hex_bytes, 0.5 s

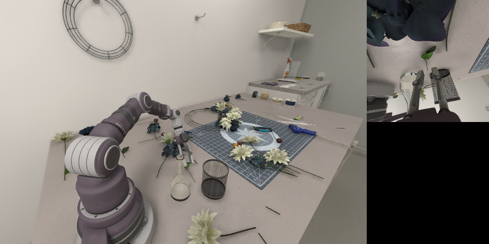R 17 372 436, 28 82 -50, 87 0 49, 19. Camera 419, 0 43 90, 100 0 0

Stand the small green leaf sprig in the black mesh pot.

8807F88CF800800800CAC
